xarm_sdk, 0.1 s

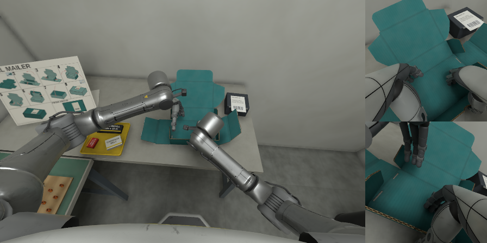R 526 -46 27, -20 13 -97, 97 -10 -21, 70, tips 11 7 134, 24 94 136, 6 92 134, -11 95 131. L 563 46 111, -49 -21 -85, -87 11 48, 104, tips 7 26 126, 25 -128 125, 7 -138 123, -11 -129 121. Base. Head 3 53. Camera 126 4 709, 59 3 -80, 6 -100 0
right.set_servo_cartesian([526.1, -45.6, 27.2, -167.7, -6.2, 83.0])
right.set_gripper_position(574)
right.move_thumb(11.5, 7.2, 134.0)
right.move_index(24.5, 94.4, 135.6)
right.move_middle(6.4, 92.5, 134.1)
right.move_ring(-11.3, 95.4, 131.2)
left.set_servo_cartesian([563.1, 45.8, 111.0, 150.4, -13.5, -89.6])
left.set_gripper_position(850)
left.move_thumb(6.9, 25.9, 125.6)
left.move_index(24.5, -128.3, 125.1)
left.move_middle(6.8, -137.9, 123.2)
left.move_ring(-11.4, -129.3, 120.9)
base.move(0.0, 0.0, 0.0)
head.move(3.3, 53.3)

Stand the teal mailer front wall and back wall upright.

right.set_servo_cartesian([524.1, -45.6, 18.6, -166.2, -6.2, 82.9])
right.set_gripper_position(611)
right.move_thumb(11.5, 8.2, 134.0)
right.move_index(25.5, 98.4, 134.6)
right.move_middle(6.4, 100.5, 136.1)
right.move_ring(-11.3, 97.7, 131.2)
left.set_servo_cartesian([584.9, 61.1, 143.8, 153.5, -24.9, -88.6])
left.move_thumb(6.9, 26.4, 125.3)
left.move_middle(6.8, -128.9, 125.2)
base.move(-0.1, -0.1, 0.0)
head.move(3.4, 53.3)
